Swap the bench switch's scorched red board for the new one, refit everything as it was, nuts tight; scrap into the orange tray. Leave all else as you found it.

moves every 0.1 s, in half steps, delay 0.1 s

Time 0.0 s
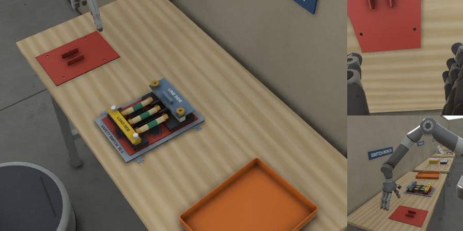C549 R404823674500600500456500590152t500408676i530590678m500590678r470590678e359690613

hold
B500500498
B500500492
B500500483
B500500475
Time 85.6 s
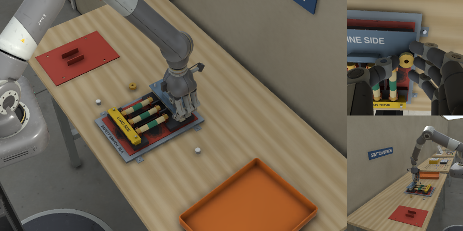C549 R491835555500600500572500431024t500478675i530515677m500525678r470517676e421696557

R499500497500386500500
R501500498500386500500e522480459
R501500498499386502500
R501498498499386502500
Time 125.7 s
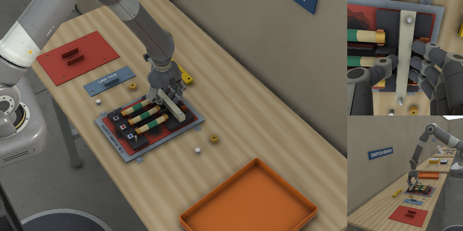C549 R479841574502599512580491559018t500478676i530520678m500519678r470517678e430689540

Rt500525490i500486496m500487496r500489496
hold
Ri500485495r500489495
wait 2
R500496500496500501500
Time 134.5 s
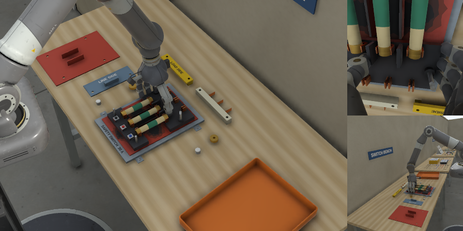C549 R471846576506599490446512583118t500428676i530569678m500569678r470570678e427694549

R500472500
R498464499
R500456500
R500458500
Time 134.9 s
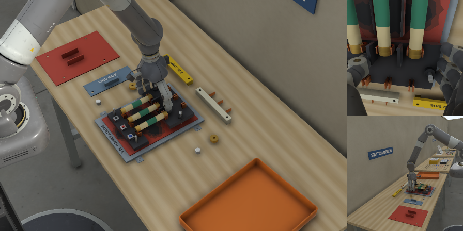C549 R471840576506599490446512583118t500428676i530569678m500569678r470570678e425690546

R500460500
R500464500
R500464500
R500464500
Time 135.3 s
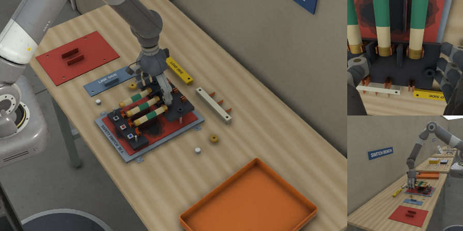C549 R471833576507599490446512583118t500428676i530569678m500569678r470570678e423685543

R501466498
R499474497
R498484499
hold
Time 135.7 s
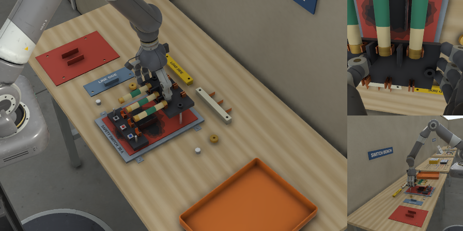C549 R471828576507599490446512583118t500428676i530569678m500569678r470570678e421682541

hold
hold
R500482500e490496505
R501468498496500499500e484486499
R501448492e478474484
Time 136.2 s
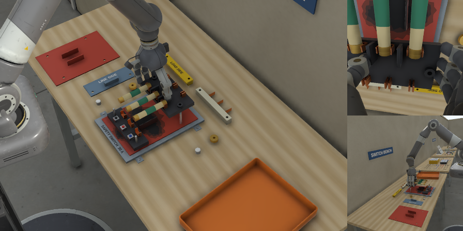C549 R472826576507599490446512583118t500428676i530569678m500569678r470570678e419681541

R503436478e475466473
R509448455e484468465
R512472432e496476463
R516500415497500501500e508488465
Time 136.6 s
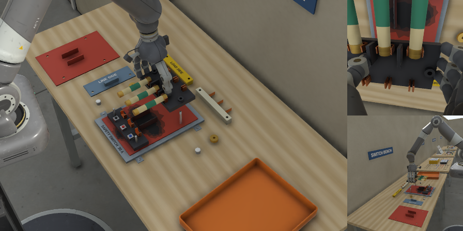C549 R473816569507599490446513583118t500428676i530569678m500569678r470570678e417674533

R519514405e516496465
R519522399e520500467
R518522398e522502465
R517522400497498501500e524504466
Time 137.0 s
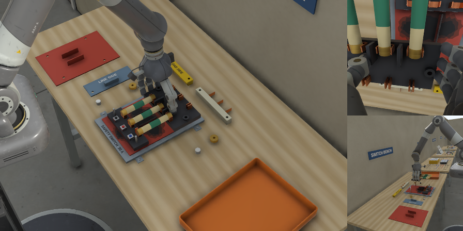C549 R477821548506599490446512583118t500428676i530569678m500569678r470570678e421673524

R519522401e525506464
R519522401e525508462
R517524400498500499500e527510463
R518530405e533518465
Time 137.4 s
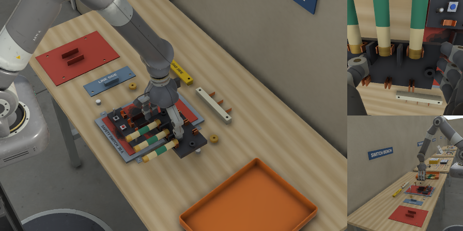C549 R482827526506599490444512582118t500428676i530569678m500569678r470570678e428675515

R516542415e540528469
R512560439e547542486
R506572464e549552504
R501564485e539548515
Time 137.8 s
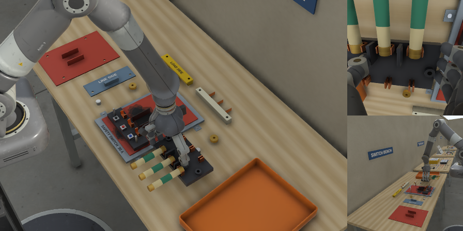C549 R485840509505599490444511582118t500428676i530569678m500569678r470570678e439684509

R501544498e525536519
R499524502e513522517
R497512501e506512515
Re502506513
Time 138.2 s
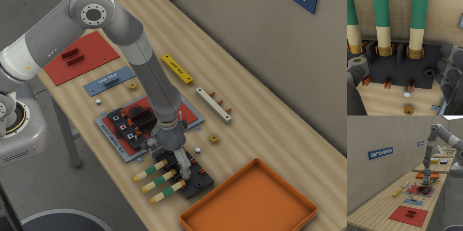C549 R485850508506599490445511582118t500428676i530569678m500569678r470570678e444690511

Re499500510
Re499500508
Re497500508
Re496500507
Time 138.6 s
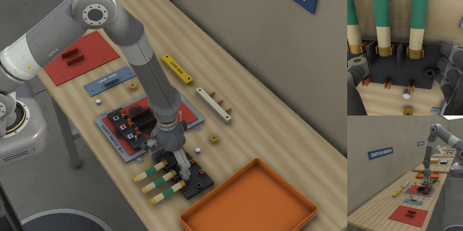C549 R485850508506599490445512582118t500428676i530569678m500569678r470570678e444690511

Re496500505
Re498500506
R498498499500498500500t500534500i500479501m500479501r500479501e499500508
Rt500512502i500493501m500493501r500493501
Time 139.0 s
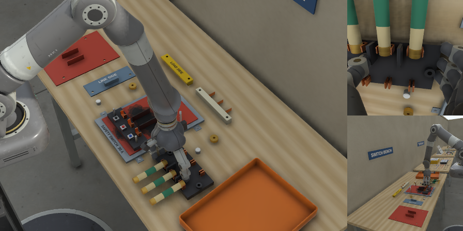C549 R485850508506599490444512582118t500428676i530569678m500569678r470570678e444690511

Rt500499500i500501500m500501500r500501500
R500496500t500498500i500502500m500502500r500502500
R500496500t500498500i500503500m500503500r500503500
R500496500t500497500i500504500m500504500r500504500
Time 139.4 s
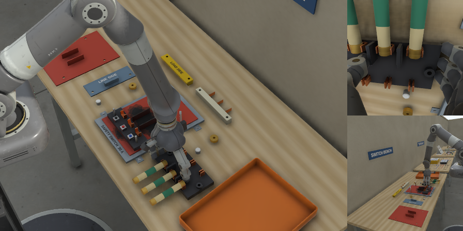C549 R485850508506599490444512582124t500425676i530571678m500572678r470572678e443690512

Rt500491500i500509500m500509500r500509500
Rt500493500i500507500m500507500r500506500
hold
Rt500499500
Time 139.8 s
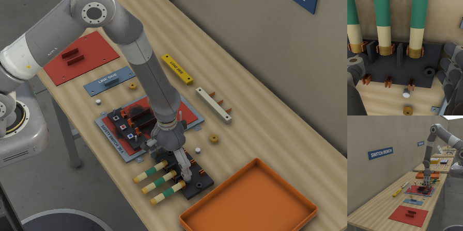C549 R485850508506599490444512582139t500417676i530579678m500580678r470579678e443690512

R500498500t500501500
R500490500
R500476500
R498454499
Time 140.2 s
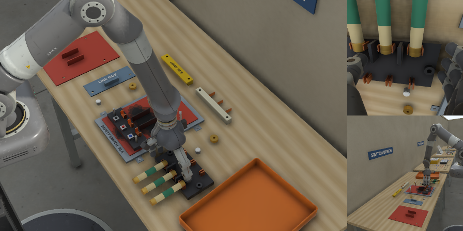C549 R485846508506599490444512582138t500418676i530579678m500580678r470579678e442688511

R497434501500498500500
R490428509501490503500
R481432519501480503500t500504500i500497500m500497500r500496500
R469452530503466503500t500512500i500489500m500489500r500489500
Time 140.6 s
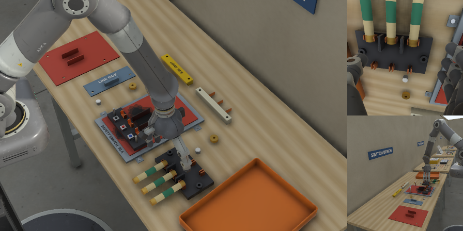C549 R482831511506599492435511575134t500420676i530578678m500578678r470577678e432677507

R456474542503452503500i500489500m500489500r500489500
R444486553504438506500t500509500i500489500m500489500r500489500
R436490563504428508500t500505500i500489500m500489500r500489500
R433492566504424508500t500504500i500489500m500489500r500489500
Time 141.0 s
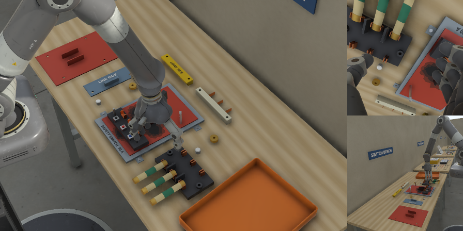C549 R471828522505600496409506541112t500430676i530565678m500566678r470565678e426671505

R431494567504424508500t500506500i500489500m500489500r500489500
R432494570504422508500t500508500i500489500m500489500r500488500e486492504
R433494568501424509500t500509500i500489500m500489500r500488500
R437496561499432508500t500509500i500495500m500495500r500495500
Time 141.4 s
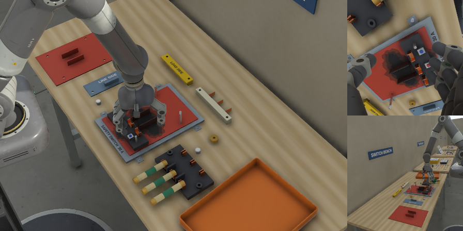C549 R455826537501600500402501482092t500437676i530552678m500552678r470551678e422669506

R446500553499440508500t500510500i500495500m500495500r500496500
R459518541500454506500t500510500m500496500
R471542530499468504500t500504500i500500499m500500499r500499500
R483566518499480502500t500507499i500494499m500494499r500494499
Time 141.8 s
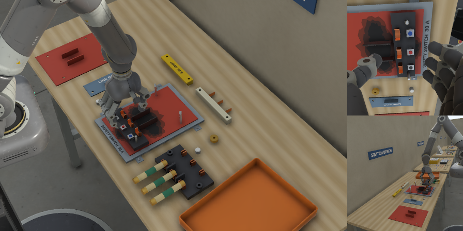C549 R446831546497600498415496448077t500447676i530548678m500548678r470548678e425672511

R493578508499490502500t500502500i500499500m500499500r500499500
R497570501t500508499i500496500m500496500r500496500
R500554500t500502500i500501500m500501500r500502500
R500536500i500501500m500501500
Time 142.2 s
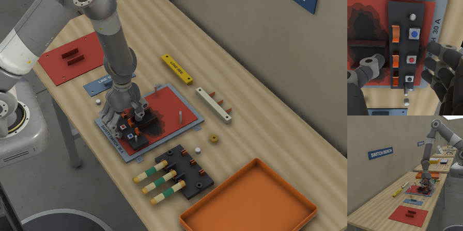C549 R445847547496600497417495444070t500452676i530545678m500545678r470545678e434683521

R500522500t500504500i500496500m500496500r500496500
R500512500t500512500i500488500m500488500r500488500
hold
R497506497500500500500t500512500i500489500m500489500r500489500
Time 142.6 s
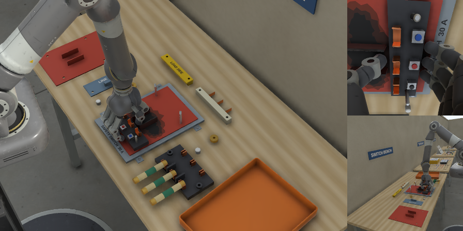C549 R445849548497600498417497444056t500458676i530537678m500537678r470537678e435685524

Rt500502500i500499500m500499500r500499500
Rt500512498i500495499m500495499r500494499
R500506500t500525493i500488497m500489497r500488497
Rt500534488i500483495m500483495r500483495
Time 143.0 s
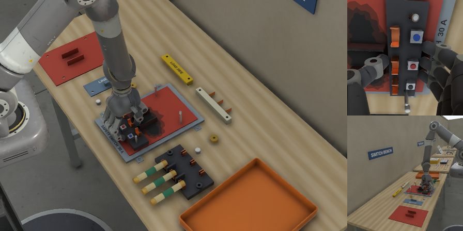C549 R445849547498600498417497444053t500460675i530536678m500536678r470536678e434685524

Rt500532489m500483496
Rt500534488i500480495m500481495r500480495
hold
R498502499t500533489
R498494499
R498482499
R500470500
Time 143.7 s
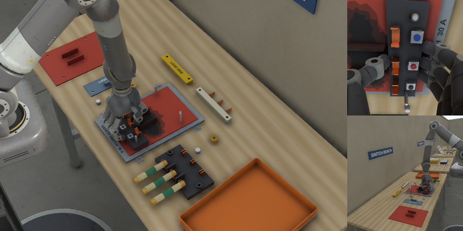C549 R445847547497600498417496444051t500461675i530536678m500536678r470536678e434684523

R501466498
R500462500
R500462500
R500464500
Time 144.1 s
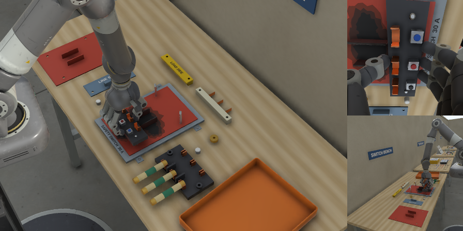C549 R445839547497600498417496444051t500461675i530536678m500536678r470536678e431678517

R500464500
R499458502
R501450509
R503448528
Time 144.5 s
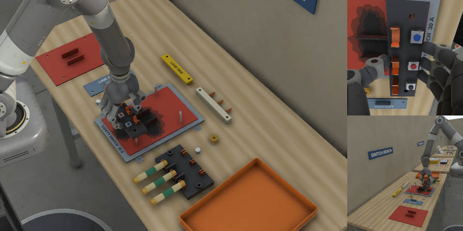C549 R445829549497600498417496444051t500461675i530536678m500536678r470536678e426673511

R507452553
R511474580e498504531
R513498597e514524553
R513510606
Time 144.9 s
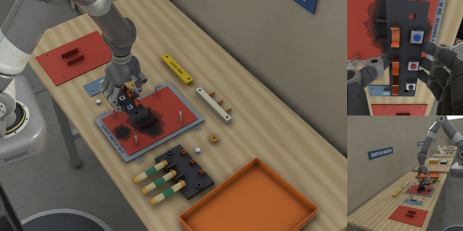C549 R447825565497600498417496444051t500461675i530536678m500536678r470536678e425673517

R513512606
R512510603
R512512603
R513512606503500499500
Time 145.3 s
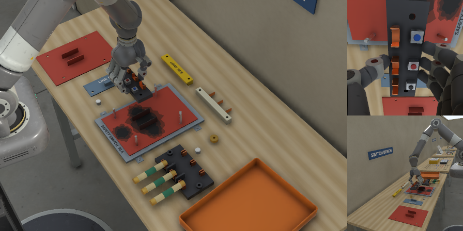C549 R450828591496600497417495444051t500461675i530536678m500536678r470536678e430683530

R513512606
R513510606
R513510606
R513512606
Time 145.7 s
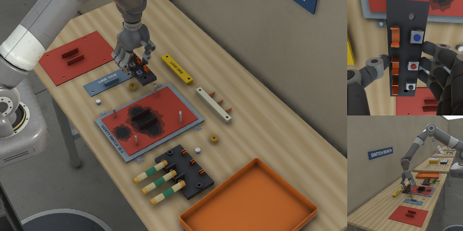C549 R452831615496600497417496444051t500461675i530536678m500536678r470536678e432695544

R513514604
R514518602
R513528593
R510550571503500497500
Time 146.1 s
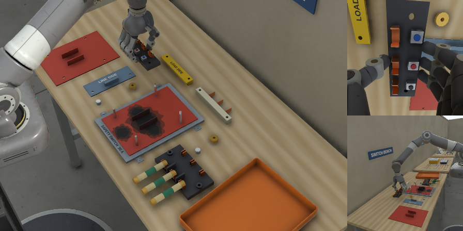C549 R455835634496600497417495444051t500461675i530536678m500536678r470536678e432711558

R506568544
R504564520
R503548505
R501530498
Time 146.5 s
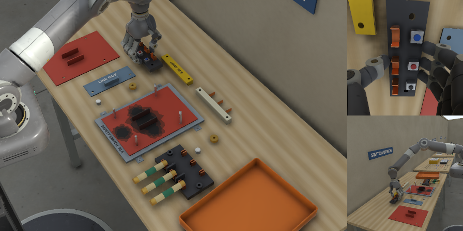C549 R455849641497600498417497444051t500461675i530536678m500536678r470535678e432724564

R501516498
R503506499
hold
hold
